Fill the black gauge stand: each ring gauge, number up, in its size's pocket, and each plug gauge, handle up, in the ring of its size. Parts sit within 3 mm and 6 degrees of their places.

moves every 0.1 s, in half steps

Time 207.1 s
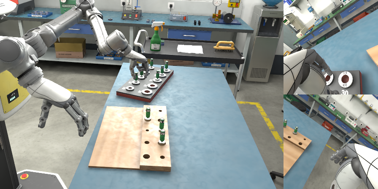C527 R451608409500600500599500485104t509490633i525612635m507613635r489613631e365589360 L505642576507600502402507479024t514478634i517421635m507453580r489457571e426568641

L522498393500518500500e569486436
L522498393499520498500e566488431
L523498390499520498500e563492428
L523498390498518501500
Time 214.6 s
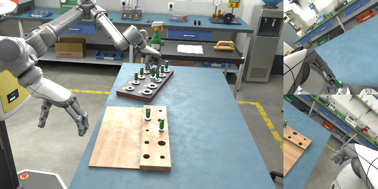C527 R451608410500600500599500485104t509490633i525612635m507613635r489613631e365589360 L523640592505600501403505476005t516465634i520438636m507451568r489454560e427567640

L496540541t507480493
L496524515501498502500t507480493
L498508504t507480493
Lt508480493
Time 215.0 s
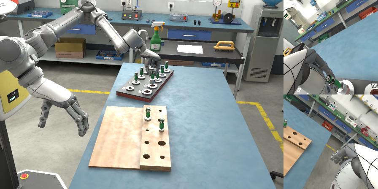C527 R451608409500600500599500485104t509490633i525612635m507613635r489613631e365589360 L523646598504600502404504473005t516465634i520438636m507451568r489454560e426570642

L497496500t508480493
Lt508480493
Lt508480493
Lt508480493
L498496497t509480493
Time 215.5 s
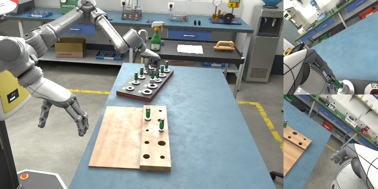C527 R451608410500600500599500485104t509490633i525612635m507613635r489613631e365589360 L523645597504600502404505473005t516465633i520438636m507451568r489454560e426570642

Lt509480493
Lt509480493
Lt509480493
Lt509480493
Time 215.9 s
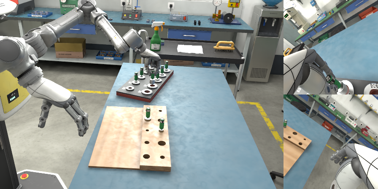C527 R451608410500600500599500485104t509490633i525612635m507613635r489613631e365589360 L522645597504600502404505473005t516465633i520437636m507451568r489454560e426570642

L498500501500500497500t510480493
L498504501t510480493
L498508501502500496500t510480493
L500508500t510480493
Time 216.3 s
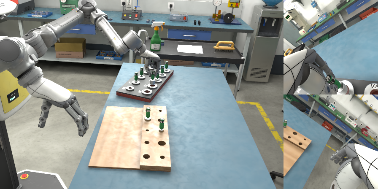C527 R451608410500600500599500485104t509490633i525612635m507613635r489613631e365589360 L523647597507600503404507473005t516465633i520437636m507451568r489454560e426571642

L499508498t510480493
L497508500502500499500t510480493
L497510500t510480493
L498510501t510480493
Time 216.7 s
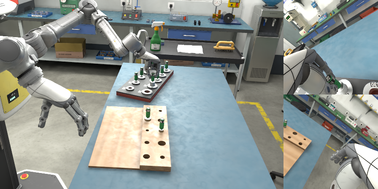C527 R451608410500600500599500485104t509490633i525612635m507613635r489613631e365589360 L523649597507600504404508473005t516465633i520437636m507451568r489454560e427572642

L498508501t510480493
L498510501t510481494
L497512500t510481494
L498512501t510481494
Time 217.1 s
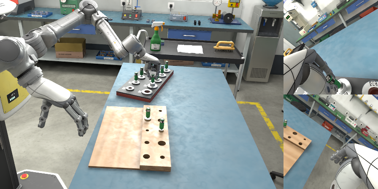C527 R451608409500600500599500485104t509490633i525612635m507613635r489613631e365589360 L523651597507600504404508473005t516465633i520437636m507451568r489454560e428573642

L497512502t510480493
L497512502t510480493
L497512502t510481494
L498508501t510481494
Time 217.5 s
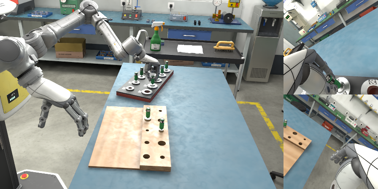C527 R451608409500600500599500485104t509490633i525612635m507613635r489613631e365589360 L523653597507600503404508474005t516465633i520437636m507451568r489454560e428574642

Lt510481494
Lt510481494
Lt510481494
L497506502t508484495i500517493
L497504502t503494499i499506498
Lt500501500i501500500
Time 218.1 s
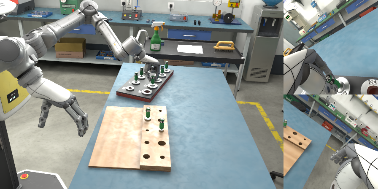C527 R451608409500600500599500485104t509490633i525612635m507613635r489613631e365589360 L523653597507600503404508474005t516465633i518437636m507451568r489454560e428574642

L497502502i501500500
L497500502t500501500i501500500
L498486501t500501500i501500500
L498470501t500503500i501498500e496484495
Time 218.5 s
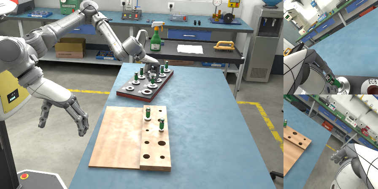C527 R451608410500600500599500485104t509490633i525612635m507613635r489613631e365589360 L523653597507600504404508473008t516467634i520435636m507451568r489454560e428574642

L497458500t499507500i500492499m500501503r500501503
L498456497t499509500i498489499m500501506r500503506
L499464476500504500500t498510500i497488500m500500506r500503507
L502474449500506500500t499505500m500500507r500502507
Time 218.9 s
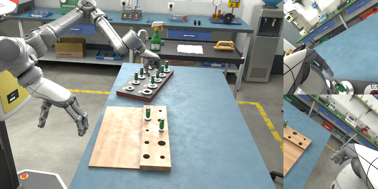C527 R451608410500600500599500485104t509490633i525612635m507613635r489613631e365589360 L523645596507600503404508474022t514476634i518424635m507452573r489456565e427570642

L504482419500512500500m499501506r500500505
L506488398498516501500i499499500m499501505e548486454
L507494390498518501500r500500502e554484445
L506494388500518500500r500500501e554490442
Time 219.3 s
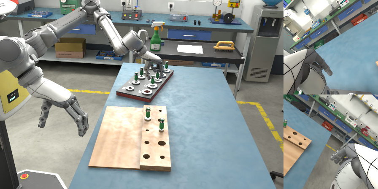C527 R451608409500600500599500485104t509490633i525612635m507613635r489613631e365589360 L524643576507600502402507484026t514479634i517420636m506453579r489457571e435568633

L506496388500518500500e553496440
L505496386498518501500e552496436
L505496386498518501500e550494433
L506498388498518501500e547496430
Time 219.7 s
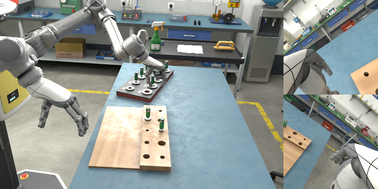C527 R451608409500600500599500485104t509490633i525612635m507613635r489613631e365589360 L525642555506600501400506495026t514479634i517420636m506453580r489457571e445566620

L507498390498518501500e546500428
L504498389499518498500e542502426
L504498389499518498500e540504423
L506500391498518501500e538508421
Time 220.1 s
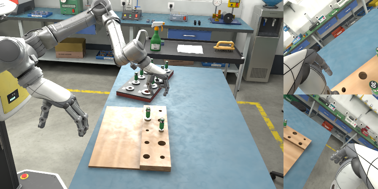C527 R451608409500600500599500485104t509490633i525612635m507613635r489613631e365589360 L527643528506600501401506510026t514479634i517420636m506453580r489457571e454566605

L506498388498518501500e536510418
L504500389497518500500e532512416
L506502391499518498500e528514417
L506504398499516498500e525516416
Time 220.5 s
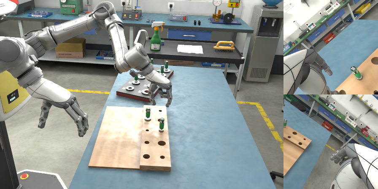C527 R451608409500600500599500485104t509490633i525612635m507613635r489613631e365589360 L528643505505600499403505523026t514479634i517420636m506453580r489457571e460567588

L504506419499512498500
L501508442
L500504470497502500500
hold
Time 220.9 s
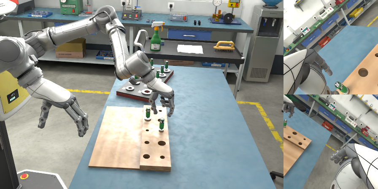C527 R451608409500600500599500485104t509490633i525612635m507613635r489613631e365589360 L529645491505600499404505528026t514479634i517420636m506453580r489457571e463570577

hold
hold
hold
hold
L498500504
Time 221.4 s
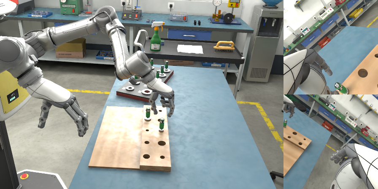C527 R451608409500600500599500485104t509490633i525612635m507613635r489613631e365589360 L529645491505600498404505528026t514479634i517420636m506453580r489457571e463570577

hold
hold
L498498504
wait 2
L498512501t500498501i499504500
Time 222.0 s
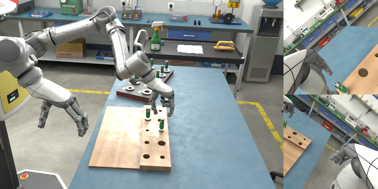C527 R451608409500600500599500485104t509490633i525612635m507613635r489613631e365589360 L529645491505600498404505528026t514479634i517420636m506453580r489457571e463570577

L498526501t501496501i500506500
L498536501t501496500i500506500
L500534503t501494500i500506500
L500532503t501495500i500506500e507520490
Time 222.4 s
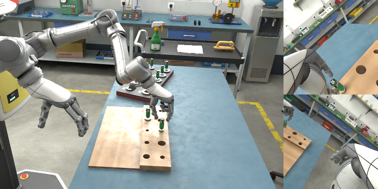C527 R451608409500600500599500485104t509490633i525612635m507613635r489613631e365589360 L529650491505600498404505528019t514475634i517426636m506453580r489457571e464574577

L498526501t501496500i500506500
L498518501t501495500i500507500
L497514502i501507500
Lt501496500i501507500
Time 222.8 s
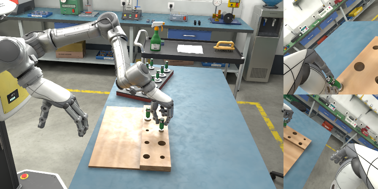C527 R451608409500600500599500485104t509490633i525612635m507613635r489613631e365589360 L529656491505600498404505528008t516468634i517435636m506453580r489457571e465577576

L497502502t501495500i501507500
Lt500496499i500506498
Lt501489497i502513495m500500498r500500498
Lt502482494i503519492m501500496r500500497
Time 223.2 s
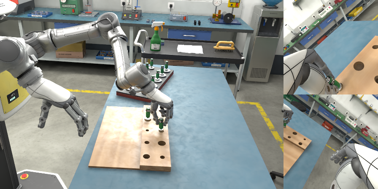C527 R451608409500600500599500485104t509490633i525612635m507613635r489613631e365589360 L529657491505600498404505528006t516467635i517438636m506453579r489457571e465577576

Lt502479493i504520492r500500497
Lt502478493i503521492m500500497r500500497
Lt502479493m500500497r500500497
Lt502479493m500500497r500500497
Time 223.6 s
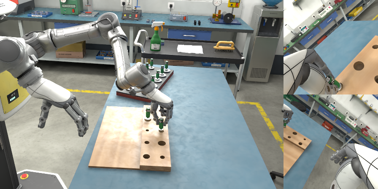C527 R451608409500600500599500485104t509490633i525612635m507613635r489613631e365589360 L529657491505600498404505528004t516466634i517438636m507453575r489457567e465577576

L500496503t502479493i504521491m500500497r500499497
L500482503t502479493m500500497r500499497
L497466502t502479493m500500497r500499497
L495450504t502479493m500500497
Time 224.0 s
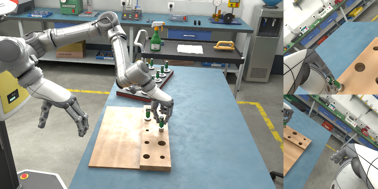C527 R451608409500600500599500485104t509490633i525612635m507613635r489613631e365589360 L529654491505600498404505528004t516466634i517438636m507452571r489455562e464575577

L494438509500498500500t502479493m500500497r500499498
L489424528500492500500t502479493m500499498e481450514
L479416548500488500500t502479493r500498499e473440530
L470424573500486500500t502479493
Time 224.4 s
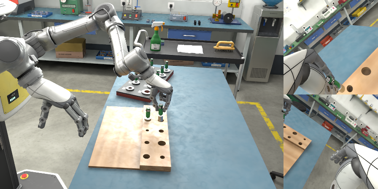C527 R451608409500600500599500485104t509490633i525612635m507613635r489613631e365589360 L527640496505600498403505524005t516466634i517438636m507451568r489454560e460566581

L462442593501484502500t502479493
L458464607501484502500t502479493
L456478611501484502500t502479493e461476584
L454490612501484502500t502479493e458484584
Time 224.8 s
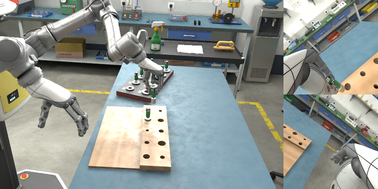C527 R451608409500600500599500485104t509490633i525612635m507613635r489613631e365589360 L519631516505600499401505513005t516466634i517438636m507451568r489453560e452559599

L454496609501484502500t502479493e457490582
L453502610501484502500t502479493e454498582
L454502612501484502500t502479493e450504583
L454504612501484502500t502479493e444508582
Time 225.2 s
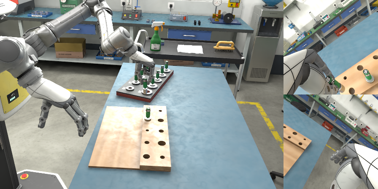C527 R451608409500600500599500485104t509490633i525612635m507613635r489613631e365589360 L511631536505600499400505503005t516466634i517438636m507451568r489453560e442558618

L454506612501484502500t502479493e442512579
L454510612501484502500t502479493e439516576
L454512612501484502500t502479493e435520576
L454516609501484502500t502479493e431524572
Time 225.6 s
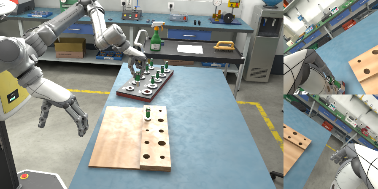C527 R451608409500600500599500485104t509490633i525612635m507613635r489613631e365589360 L501632562505600500401505490005t516466634i517438636m507451568r489453560e429561635

L456524608501484502500t502479493e430530567
L458534601500484500500t502479493e434534559
L461544592501486502500t502479493
L471546564501490502500t502479493
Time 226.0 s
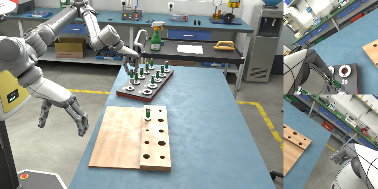C527 R451608410500600500599500485104t509490633i525612635m507613635r489613631e365589360 L493639582505600501402505480005t516466634i517438636m507451568r489453560e414568648

L485544536t501479493
L494526512500498500500t501479493
L497510502t501479493
L497498500t501479493
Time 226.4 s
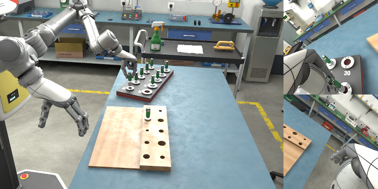C527 R451608409500600500599500485104t509490633i525612635m507613635r489613631e365589360 L491646587505600501403505477005t516466634i517438636m507451568r489453560e412571651

Lt501479493
Lt501479493
Lt501479493
Lt501479493
L499498498t501479493
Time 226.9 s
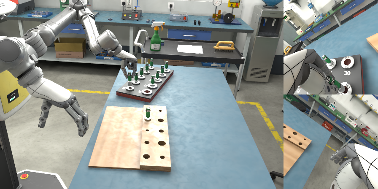C527 R451608409500600500599500485104t509490633i525612635m507613635r489613631e365589360 L491646587505600501403505477005t516466634i517438636m507451568r489453560e412571651

Lt501479493
Lt501479493
Lt501479493
Lt501479493
L500500500t501479493
L502504499500500503500t501479493
L502506499t501479493
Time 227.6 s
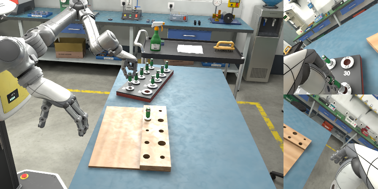C527 R451608410500600500599500485104t509490633i525612635m507613635r489613631e365589360 L492646587504600501403504477005t516466634i517438636m507451568r489453560e413571650

L502508499498500504500t501479493
L500508500t501479493
L497510500t501479493
L497510500t501479493
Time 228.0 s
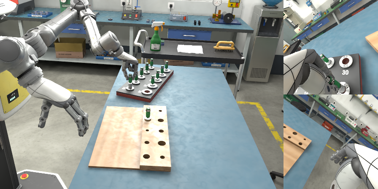C527 R451608409500600500599500485104t509490633i525612635m507613635r489613631e365589360 L492648587502600500403502477005t516466634i517438636m507451568r489453560e414571650

L498510501t501479493
L498508501t501479493
L498510501t501479493
L498512501t501479493
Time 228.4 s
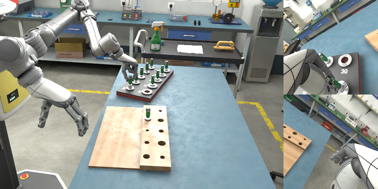C527 R451608409500600500599500485104t509490633i525612635m507613635r489613631e365589360 L492650586502600500403502477005t516466634i517438636m507451568r489453560e415572650

L497512502t501479493
L497512502t501479493
L496512501t501479493
L497512500t501479493
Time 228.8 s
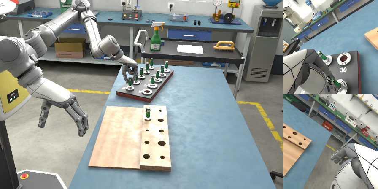C527 R451608409500600500599500485104t509490633i525612635m507613635r489613631e365589360 L492653587502600500403502477005t516466634i517438636m507451568r489453560e416572650

Lt501479493
Lt501479493
L497504502t501479493
Lt501479493
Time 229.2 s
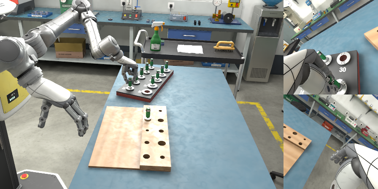C527 R451608409500600500599500485104t509490633i525612635m507613635r489613631e365589360 L492653586502600500403502477005t516466634i517438636m507451568r489453560e416573650

Lt500485496i502515495
Lt500496499i501504499
L498502501t500501500i501500500
Li500500499
L498498501t500501500i500500499
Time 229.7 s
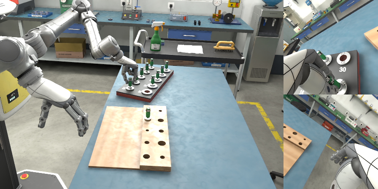C527 R451608409500600500599500485104t509490633i525612635m507613635r489613631e365589360 L492654587502600500403502477007t516468634i518436636m507451568r489453560e416573649

L497484502t500501500i500499500
L497468502t499503500i499497500
L497460500t499507500i499491500m500500502r500502503e492482496
L501458494t499508500i499489500m500501507r500501505
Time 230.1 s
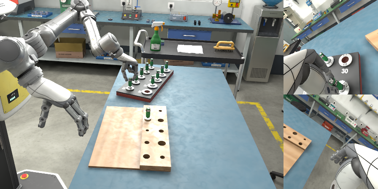C527 R451608410500600500599500485104t509490633i525612635m507613635r489613631e365589360 L492649587502600500403502477013t515471635i517432636m507451569r489454561e414571650

L506466478501502502500t499509500i500488500m500501504r500501506
L512474456500506500500i500493500m500501507r500501506
L522482429502512499500t500502500m500501505r500501505
L529488408502516499500t500499500m500500506r500501504
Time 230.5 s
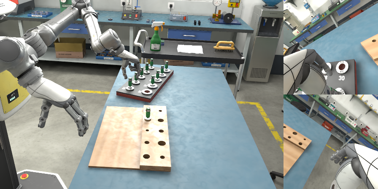C527 R451608410500600500599500485104t509490633i525612635m507613635r489613631e365589360 L494643578502600500402502481026t514479634i517421636m507453577r489456569e420567645

L530492397500518497500r500501502e576478435
L532494396499518498500r500501501e574480432
L530494397499520498500e570486430
L532498399499520498500e566492428
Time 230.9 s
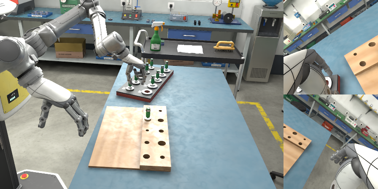C527 R451608409500600500599500485104t509490633i525612635m507613635r489613631e365589360 L501642556502600500400502494025t514478634i517421636m507453580r489457571e435563631

L532500399499518498500e562496426
L530498397498518497500e558500424
L532498399499518496500e555502424
L530500400499520496500e552506423
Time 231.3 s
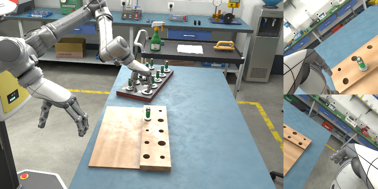C527 R451608409500600500599500485104t509490633i525612635m507613635r489613631e365589360 L508642535504600500400504508025t514478634i517421636m507453580r489457571e447562615

L530504403499518498500e547508422
L528506411499516498500e540512427
L523508430499512498500e531514442
L515508454
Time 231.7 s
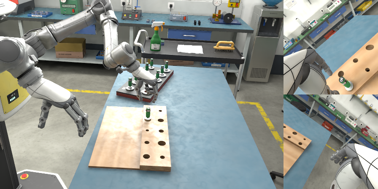C527 R451608409500600500599500485104t509490633i525612635m507613635r489613631e365589360 L513643517504600500402504518025t514478634i517421636m507453580r489457571e455564600

L506506481498502497500
L500500497
hold
hold
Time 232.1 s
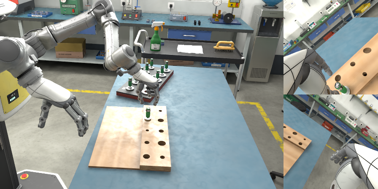C527 R451608409500600500599500485104t509490633i525612635m507613635r489613631e365589360 L515645513505600499402505520025t514478634i517421636m507453580r489457571e456565598

hold
hold
L498500504
hold
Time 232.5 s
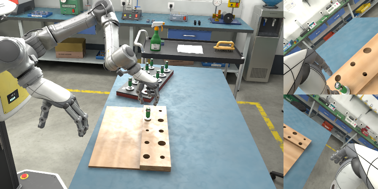C527 R451608409500600500599500485104t509490633i525612635m507613635r489613631e365589360 L515645513505600499402505520025t514478634i517421636m507453580r489457571e456565598

hold
L498498504
hold
Lt500498500i499501500
L498506501t501495500i500505500
L498520501t501494500i500506500
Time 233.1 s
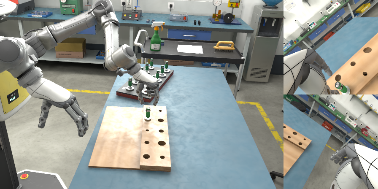C527 R451608409500600500599500485104t509490633i525612635m507613635r489613631e365589360 L515645513505600499402505520022t514476634i516422636m507453580r489457571e456565598

L498532501t501495500i500507500
L500534503t501495500i500506500
L498532501t501495500i500506500
L498530501t501495500i501507500
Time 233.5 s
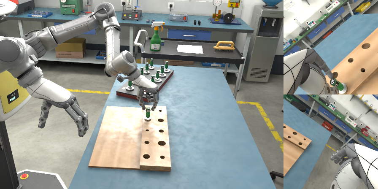C527 R451608409500600500599500485104t509490633i525612635m507613635r489613631e365589360 L515652513505600499402505520011t515469635i516430636m507453580r489457571e458570598

L498524501t501495500i501507500
L497518502t501495500i501507500e505508494
L497510502t501495500i500501499e504504495
Lt501495498i501508497
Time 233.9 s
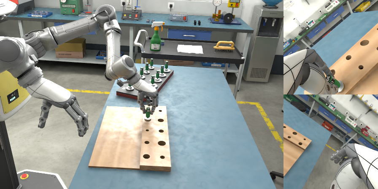C527 R451608409500600500599500485104t509490633i525612635m507613635r489613631e365589360 L515656513505600499402505520005t516465635i517434637m507453580r489457571e459572597

Lt501488496i502516494m500500497r500499497
Lt502482493i504523491r500500497
Lt502482494m500500496r500500497
Lt501482494m500500497r500500497
